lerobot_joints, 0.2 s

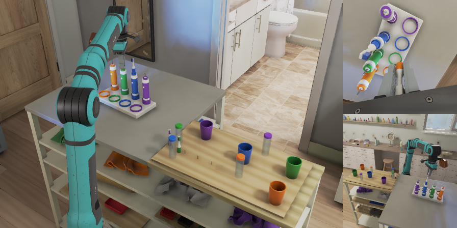R joints -23 8 75 0 97 -95, 675 262 1106, 0 0 -100, -88 -47 0, 14. Base. Camera -548 -732 1856, 72 43 -55, 51 -86 -1
{"j1.pos": -23.1, "j2.pos": 7.8, "j3.pos": 75.4, "j4.pos": 0.0, "j5.pos": 96.8, "j6.pos": -95.1, "grip.pos": 13, "forward.pos": 0.0, "left.pos": 0.0, "turn_left.pos": 0.0}

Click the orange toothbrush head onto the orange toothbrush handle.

{"j1.pos": -26.7, "j2.pos": 14.5, "j3.pos": 66.2, "j4.pos": 0.0, "j5.pos": 99.3, "j6.pos": -110.0, "grip.pos": 6, "forward.pos": -0.2, "left.pos": -0.2, "turn_left.pos": 0.0}
